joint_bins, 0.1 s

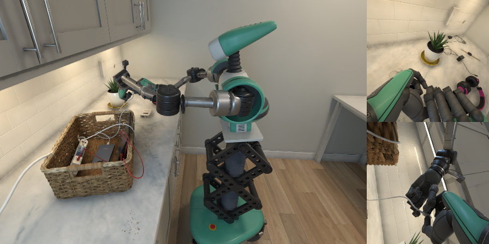R joints 76 53 -84 123 -29 -64 56, 590 -121 1096, 91 -29 -29, 41 59 69, 0, tips 17 35 106, 19 53 108, 6 45 63, -10 43 56, -22 42 51. L joints 99 15 -86 60 116 -60 43, 578 -108 1074, -48 -60 -64, -87 33 36, 11, tips 17 -29 106, 17 -65 108, 6 -43 74, -10 -40 66, -21 -39 59. Torso joints 257. Base. Camera 236 1007 1494, 4 -88 -47, -100 -5 1

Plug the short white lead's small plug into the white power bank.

128 128 128 128 128 128 128 1 128 128 128 128 128 128 128 128 128 128 128 128 128 128 128 128 128 128 127 128 128 127 29 128 128 128 128 128 128 128 128 128 128 128 128 128 128 128 128 128 128 128
